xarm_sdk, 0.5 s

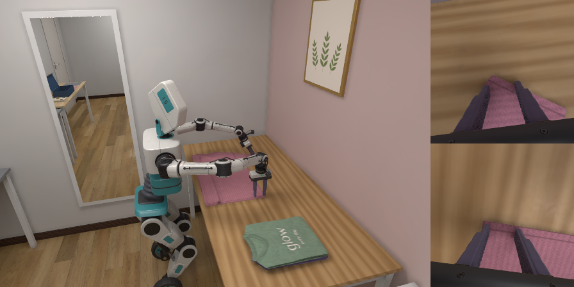R 599 -227 24, 0 1 -100, -100 0 0, 49. L 743 269 25, 47 0 -88, 0 -100 0, 50. Base. Camera 36 -1546 1050, 19 88 -43, 97 -23 -3
right.set_servo_cartesian([599.1, -226.8, 23.5, -179.9, 0.3, -89.8])
right.set_gripper_position(328)
left.set_servo_cartesian([743.2, 268.9, 25.2, -179.9, -28.2, 0.2])
left.set_gripper_position(333)
base.move(0.0, 0.0, 0.0)

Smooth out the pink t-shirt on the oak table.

right.set_servo_cartesian([599.1, -226.9, 14.3, -179.8, 0.2, -89.8])
left.set_servo_cartesian([743.1, 269.0, 20.2, -179.9, -28.2, 0.2])
